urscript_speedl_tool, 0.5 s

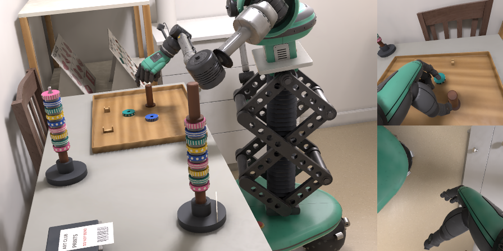R 286 942 2113, 69 70 -18, -59 69 43, 96, tips 15 -12 123, 21 106 124, 4 106 125, -13 107 122, -28 104 102. L -198 585 1726, -24 91 33, 82 1 57, 40, tips 15 -9 124, 15 -84 126, 6 -44 74, -10 -40 66, -22 -39 60. Base. Camera 1460, -3 41 91, 100 7 0

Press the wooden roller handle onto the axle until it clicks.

speedl(in_tool([0.000, 0.000, 0.000, 0.00, 0.00, 0.00]), a=5) # right
rq_move(0) # right
set_thumb([0.000, 0.000, 0.000]) # right
set_index([0.000, 0.000, 0.000]) # right
set_middle([0.000, 0.000, 0.000]) # right
set_ring([0.000, 0.000, 0.000]) # right
set_little([0.000, 0.000, 0.000]) # right
speedl(in_tool([0.010, 0.018, 0.014, 0.00, -0.01, 0.02]), a=5) # left
rq_move(150) # left
set_thumb([0.000, -0.002, 0.000]) # left
set_index([0.000, 0.000, 0.000]) # left
set_middle([0.000, 0.000, 0.000]) # left
set_ring([0.000, 0.000, 0.000]) # left
set_little([0.000, 0.000, 0.000]) # left
set_base([0.000, 0.000, 0.000])
